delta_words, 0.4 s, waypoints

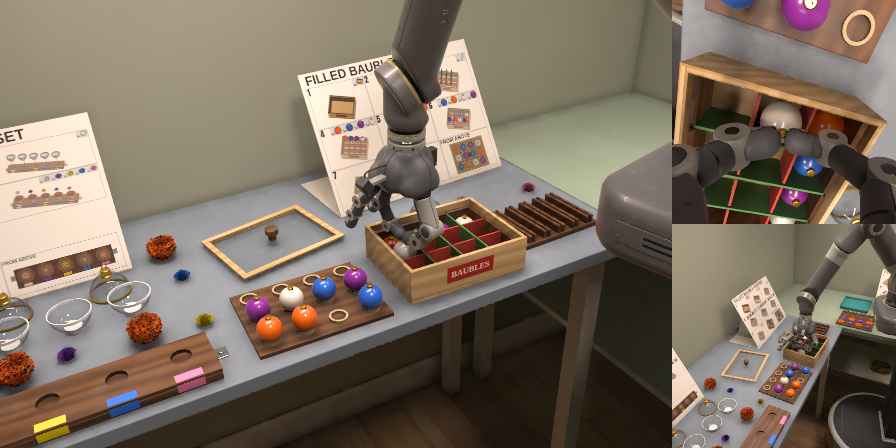R 78 581 964, -3 100 4, -62 -5 79, 2, tips 0 -15 158, 30 105 171, 0 10 161, -30 114 166. Base. Camera 1455, -3 49 87, 100 7 0

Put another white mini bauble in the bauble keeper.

R down 15 tipaway 0 close 2t500503498i500500500m500496497r500500500 B500500500
